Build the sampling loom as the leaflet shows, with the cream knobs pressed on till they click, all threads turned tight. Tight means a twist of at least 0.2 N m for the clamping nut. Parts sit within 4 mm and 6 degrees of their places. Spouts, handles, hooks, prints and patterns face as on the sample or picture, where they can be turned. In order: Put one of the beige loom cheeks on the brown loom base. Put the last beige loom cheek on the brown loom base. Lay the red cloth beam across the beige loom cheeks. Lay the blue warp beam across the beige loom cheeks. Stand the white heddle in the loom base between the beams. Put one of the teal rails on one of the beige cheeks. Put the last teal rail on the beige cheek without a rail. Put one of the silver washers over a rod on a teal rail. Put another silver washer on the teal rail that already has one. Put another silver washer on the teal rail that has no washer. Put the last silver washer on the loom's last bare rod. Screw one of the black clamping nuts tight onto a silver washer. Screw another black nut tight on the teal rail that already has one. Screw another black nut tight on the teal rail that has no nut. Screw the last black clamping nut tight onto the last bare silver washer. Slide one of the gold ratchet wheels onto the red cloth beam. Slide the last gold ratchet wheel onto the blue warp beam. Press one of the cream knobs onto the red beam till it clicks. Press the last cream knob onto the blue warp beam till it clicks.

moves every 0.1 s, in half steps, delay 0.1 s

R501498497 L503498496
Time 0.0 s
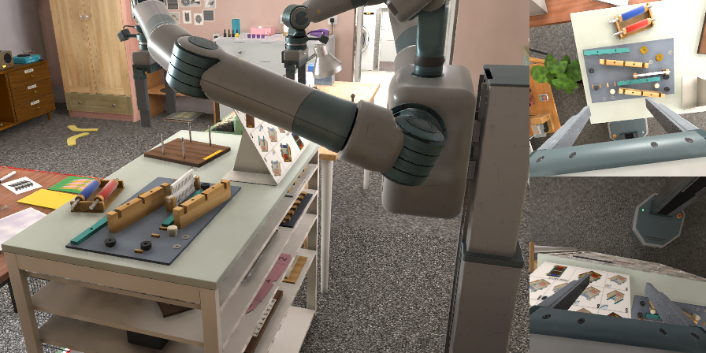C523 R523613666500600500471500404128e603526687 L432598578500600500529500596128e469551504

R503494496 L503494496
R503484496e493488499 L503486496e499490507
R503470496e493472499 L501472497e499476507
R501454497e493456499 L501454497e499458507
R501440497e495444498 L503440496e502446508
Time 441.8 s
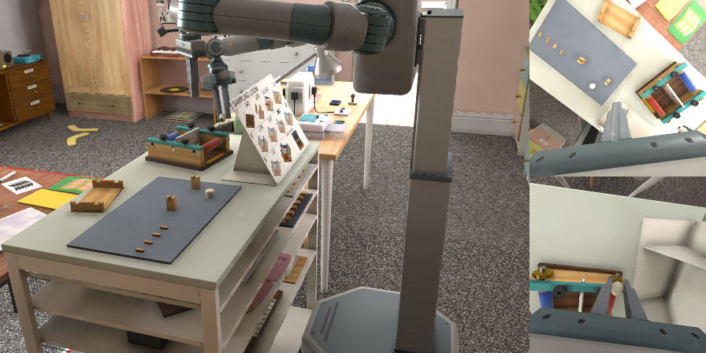C523 R458648746513592464588473462024e530574793 L442606664501600499448501585000e463533580

R513520511454526499500 L451592610500458502500
R511520507454526499500 L456606595500456502500
R508520505452526499500 L465622579500456504500
R506522500452524499500e522546499 L476636554502458504500e497578576
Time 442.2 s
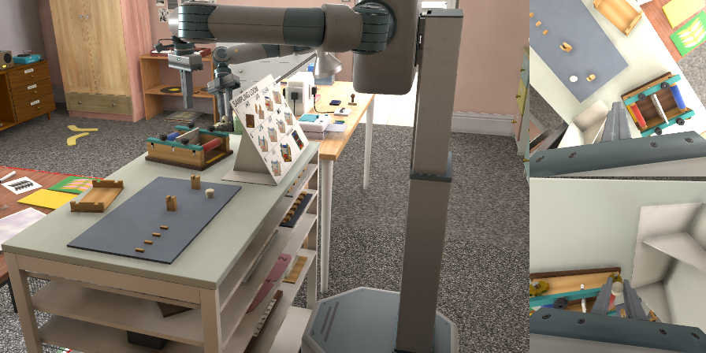C523 R460651748507580441583462459024e538581797 L434620681501600499430501572000e459541599

R502522496454524499500e521560487 L484644533502458504500
R500522496464520498500 L491638515502462502500
R500522494474514500500 L494624504502468502500
R502518494 L498596498502476502500
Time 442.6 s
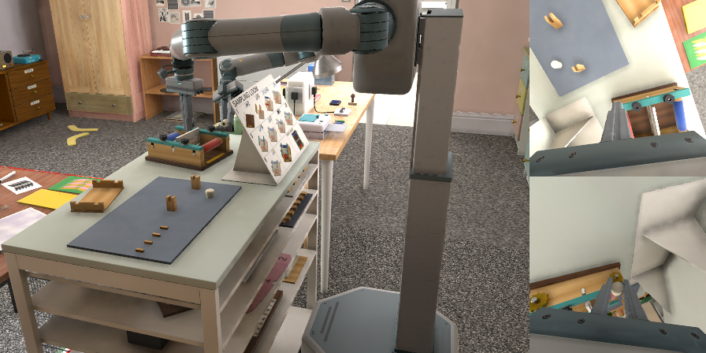C523 R460655748500565424578452459024e543590797 L431642687500600499417501555000e459552608

R502514494 L500570498502484502500
R502508496 L502544498
L502526498
R502500498
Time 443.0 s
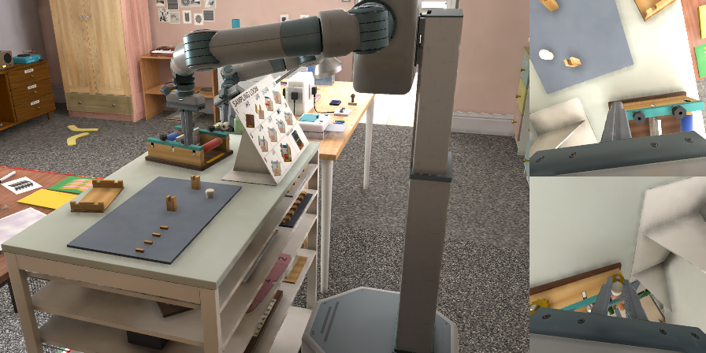C523 R460657748498561421577450460024e544593795 L431653687500600500412500548000e460560610

hold
L502500498500500500500
hold
hold
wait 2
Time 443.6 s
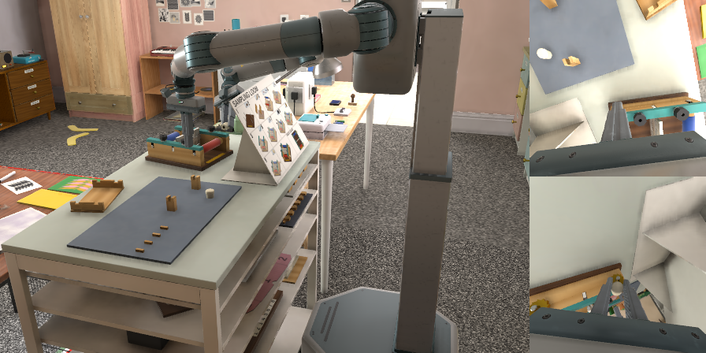C523 R460657748498561421577450460024e544594795 L431654687500600500412500548000e460561610

R502496496
R502496494 L500498496
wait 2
R502498496
hold
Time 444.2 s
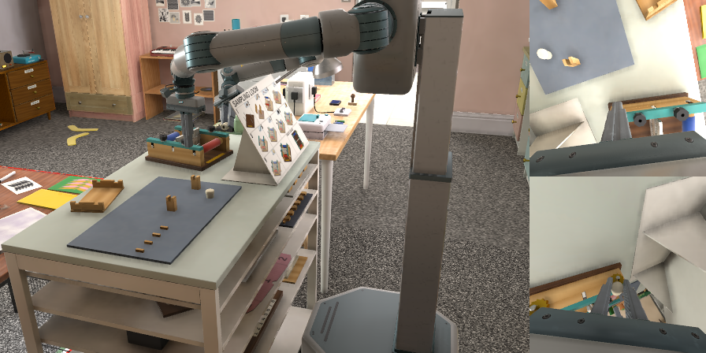C523 R459657747498561421577450460024e544593795 L431654687500600500412500548000e460561610

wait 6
R508508493 L504516500
R513522491 L504536502
R523536486 L506556504
R527544484500502498500 L506562506
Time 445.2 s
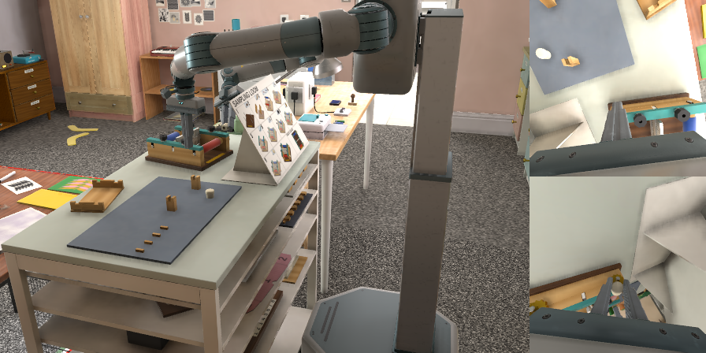C523 R460658747498561421577450460024e544594795 L431656687500600500412500547000e460562611

R523538482 L506550506
R515528483 L507534508
L507516508
L504506504
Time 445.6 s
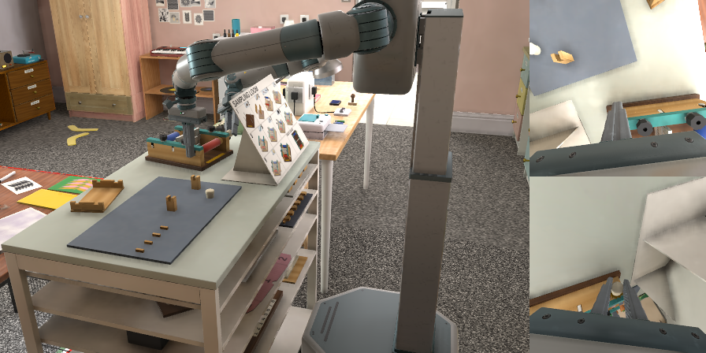C523 R463665745498561421576450459024e546597795 L432664688500600500412500548000e461568613

R502500494
hold
hold
hold
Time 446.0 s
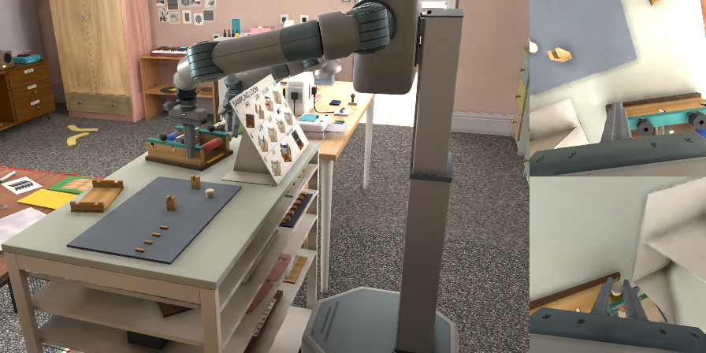C523 R463666744498561421576450459024e547598795 L432666689500600500412500548000e461568614

hold
R500496494502500502500
R497496490
R497496488
R497496486
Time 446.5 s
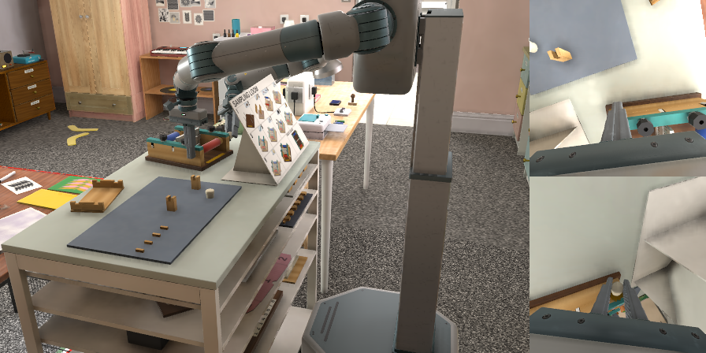C523 R463666743498562421576450459024e547598795 L432666689500600500412500548000e461568614

R497498484
R495498484
hold
hold
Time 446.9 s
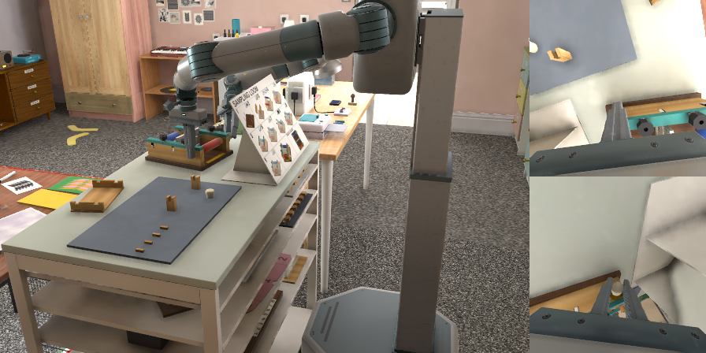C523 R462666741498562421576450459024e546598794 L432666689500600500412500548000e461568614

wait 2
R499496492 L504498502
R497498488 L506498506
R495498484 L509498511
R495498482 L511498511
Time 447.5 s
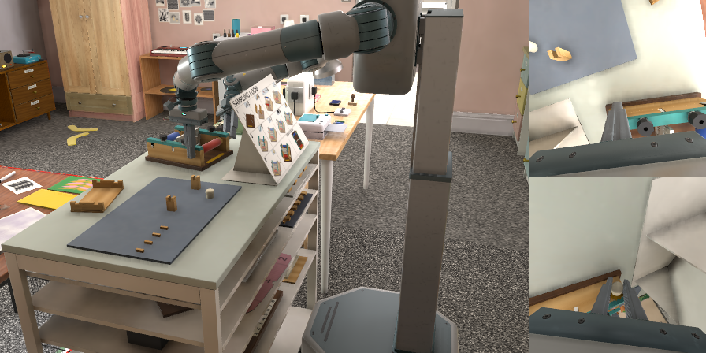C523 R462666741498562421576450459024e545598794 L432665689500600500412500548000e461568614

L511498513
R495498484
hold
hold
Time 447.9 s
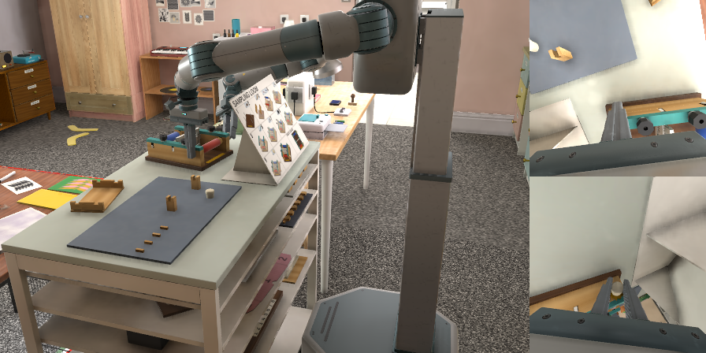C523 R462666740498562422576450459024e545598793 L432665689499600498412500547000e462568615

R497498488 L509498507
R502498494 L506498504
R504498500 L504498498
R506498504 L502498494
L499498492
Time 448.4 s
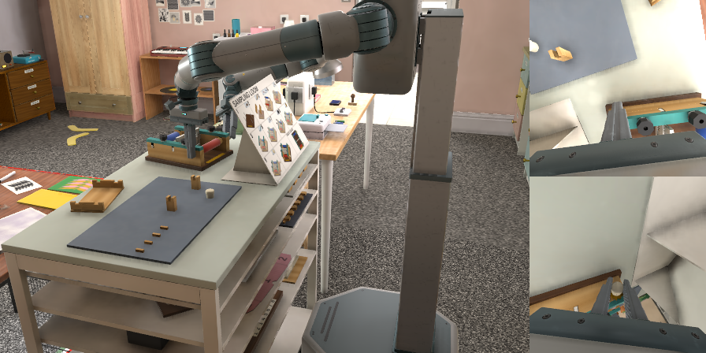C523 R461666740498562421577450459024e545598793 L432665689499600499412500547000e462568615

hold
hold
R504498502
L502498498
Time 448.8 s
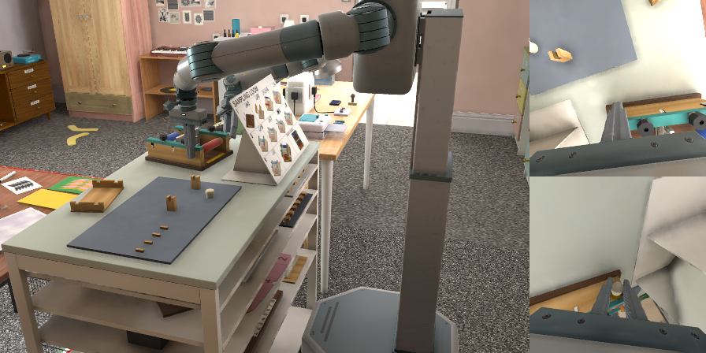C523 R462666741498562421577450459024e546598794 L432665689500600500412500548000e461568614

hold
R502498500500500500516
hold
hold
hold
